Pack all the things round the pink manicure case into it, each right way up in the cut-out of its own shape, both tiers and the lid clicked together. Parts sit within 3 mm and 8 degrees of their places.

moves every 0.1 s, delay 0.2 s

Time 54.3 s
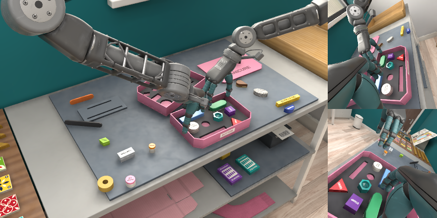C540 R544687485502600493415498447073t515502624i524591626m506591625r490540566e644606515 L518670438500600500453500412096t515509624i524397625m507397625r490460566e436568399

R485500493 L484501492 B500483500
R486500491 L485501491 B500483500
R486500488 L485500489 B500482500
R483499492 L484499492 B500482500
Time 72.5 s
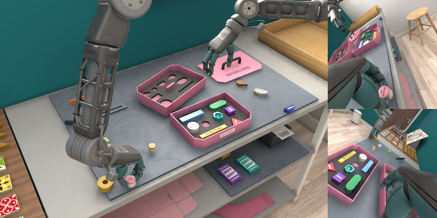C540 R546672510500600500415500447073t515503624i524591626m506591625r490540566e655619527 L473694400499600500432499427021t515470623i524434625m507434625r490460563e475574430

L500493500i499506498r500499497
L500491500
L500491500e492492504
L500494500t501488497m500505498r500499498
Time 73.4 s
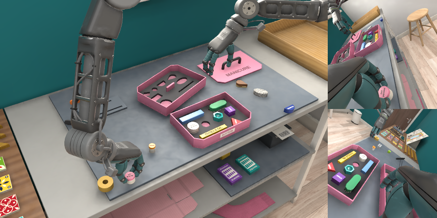C540 R546672510500600500415500447073t515503624i524591626m506591625r490540566e655618527 L473690400499600500432499427021t515471624i523435625m506436625r490458557e471570432

L507477507500497500500
L519475519500494500500
L531481533500492499500
L541489542501491499500
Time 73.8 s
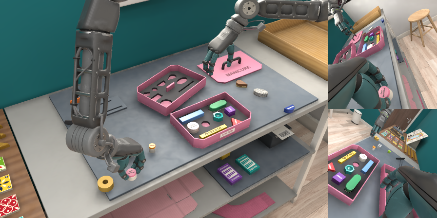C540 R546672510500600500415500447073t515503624i524591626m506591625r490540566e655618527 L474686401499600499433499426021t515471624i523435625m506436625r490457556e468565432

L542495544501491500500
L543499544501490500500
L543500544501489499500
L544500544501489499500t500489497r500499500
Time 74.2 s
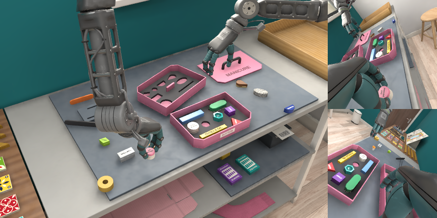C540 R546672510500600500415500447073t515503624i524591626m506591625r490540566e655618527 L489680417499600500443499418021t515471624i523435625m506436625r490457556e463553435

L543500544501489500500
L543500544501489500500
L543500543501490500500
L543502543501490500500
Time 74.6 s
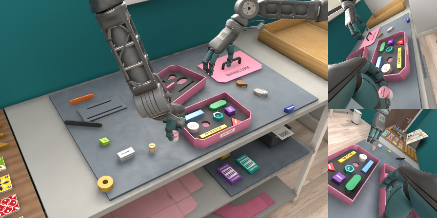C540 R546672510500600500415500447073t515503624i524591626m506591625r490540566e655618527 L506681435499600500456500410021t515471624i523435625m506436625r490457556e463552435

L541505542500491500500
L536511537500492500500
L528518530500493500500
L517521518501495500500
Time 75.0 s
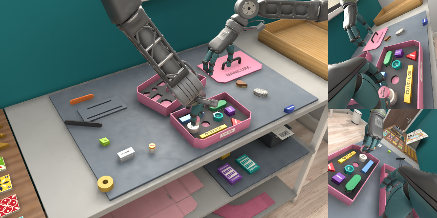C540 R546672510500600500415500447073t515503624i524591626m506591625r490540566e654618527 L524682453499600501469500405021t515471624i523435625m506436625r490456556e465559433

L508520508501497500500
L501513501500498500500
hold
hold
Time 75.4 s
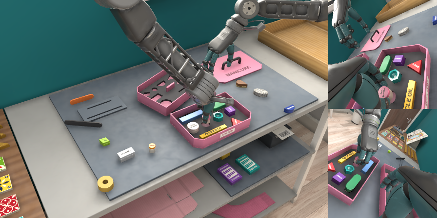C540 R546672510500600500415500447073t515503624i524591626m506591625r490540566e655618527 L532689461499600501476501403021t515471624i523435625m506436625r490456556e471570432

hold
L500501501
L500502501
L500503501
L501504500
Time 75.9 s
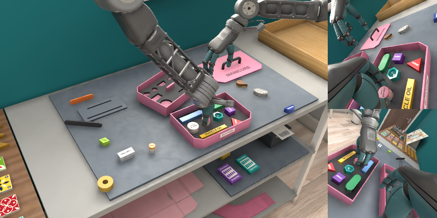C540 R546672510500600500415500447073t515503624i524591626m506591625r490540566e655618527 L532691461499600501477501403021t515471624i523435625m506436625r490456556e471571432

L500506500
L500506500
L499504500
hold
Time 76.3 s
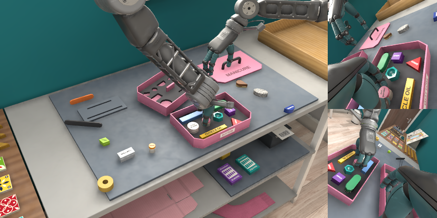C540 R546672510500600500415500447073t515503624i524591626m506591625r490540566e655618527 L532692461499600501477501403021t515471624i523435625m506436625r490456556e472573432

hold
L500500500t500491498i500504499m500504498
Lt500497500i500501500m500501500
Lt500501500i500499500m500499500
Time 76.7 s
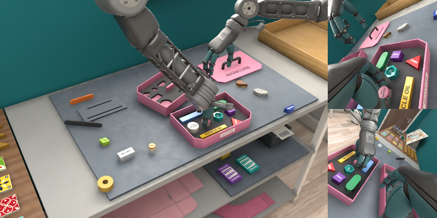C540 R546672510500600500415500447073t515503624i524591626m506591625r490540566e655618527 L532693461499600501477501403021t515471624i523435625m506436625r490456556e473573432

Lt500503500i500497500m500497500
hold
hold
hold
L500499500
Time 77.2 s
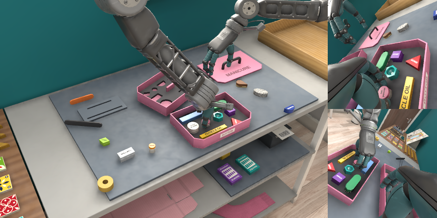C540 R546672510500600500415500447073t515503624i524591626m506591625r490540566e655618527 L532693461499600501477501403026t514474624i524432625m506433625r490456556e473573432

L500496500
L500491500m500499500r500501502
L500486500t501501500i500499500r500501505
L500484499m500498500r500501505
L501485499t500501500r500501505
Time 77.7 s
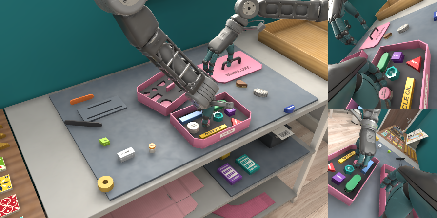C540 R546672510500600500415500447073t515503624i524591626m506591625r490540566e655618527 L532692461499600501477501403027t514474624i524432625m506432625r490457556e472572432

L501490499r500501504
L500496500r500502504
hold
Lr500501502
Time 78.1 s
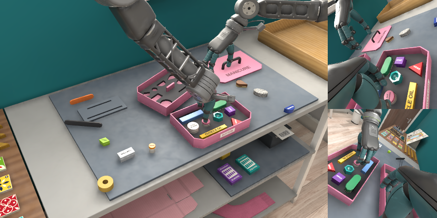C540 R546672510500600500415500447073t515503624i524591626m506591625r490540566e655618527 L532686461499600501477501403030t515475624i524431625m506430625r490458563e470568432

R502499499 L498499502500499500500t500498500i500503500m500503500
R510495497 L493493512500492500500t501497500i500501500m500501500
R521491494e521493494 L485487524500485500500i500502500m500503500
R535492490e534488493 L479486535500478500500t500498500m500501500
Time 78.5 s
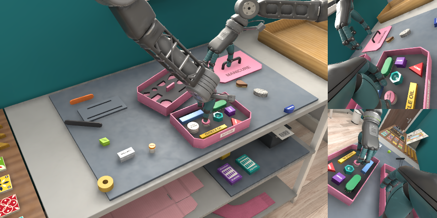C540 R547671510500600500415500447073t515503624i524591626m506591625r490540566e655618527 L532686461499600501478501403029t515475624i524431625m506431625r490460566e470568432

R543498487 L475488541500473500500t500500501m500502500
R538505489 L474490543500470500500t500497500i500501500r500500499
R526509493 L474492543500470500500t500501500i500499500m500499500r500499500
R511508497 L473492542500470500500t500501500i500500501m501500500r500500501
